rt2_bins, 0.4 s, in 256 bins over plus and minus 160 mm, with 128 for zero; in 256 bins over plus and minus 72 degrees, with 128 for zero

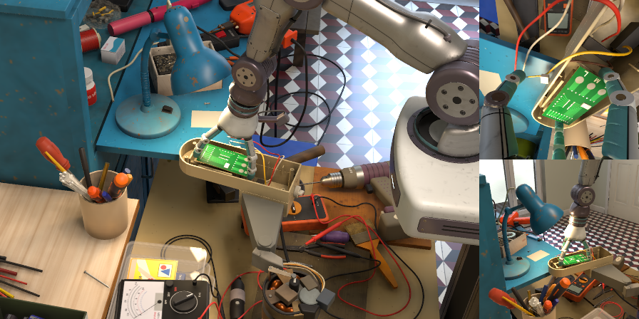R 439 -135 28, 17 -6 -98, 21 98 -3, 112, tips 0 -57 125, 56 32 124, -57 33 124. Camera 310 1024 1103, 7 -73 -68, -99 -13 4

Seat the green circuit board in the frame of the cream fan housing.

0 128 127 125 128 127 127 48 128 128 129 128 128 128 128 128 128
